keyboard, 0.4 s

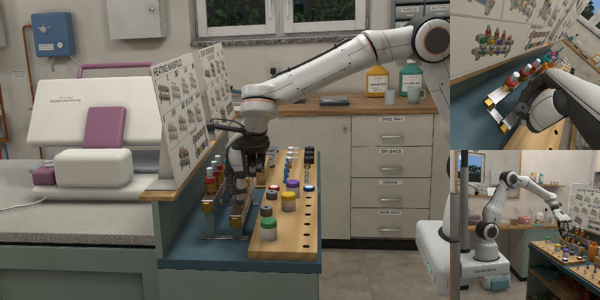R 9 462 1328, -7 100 -4, -16 3 99, 24, tips 21 45 175, 33 89 178, 8 91 177, -14 57 90, -30 56 81. Base. Camera 1435, -1 25 97, 100 5 0

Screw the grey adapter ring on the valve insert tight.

> w1 e42 j3 x15 thumb -1 -4 2 index 1 1 0 middle 0 0 1 ring 0 1 -6 little 0 1 -4
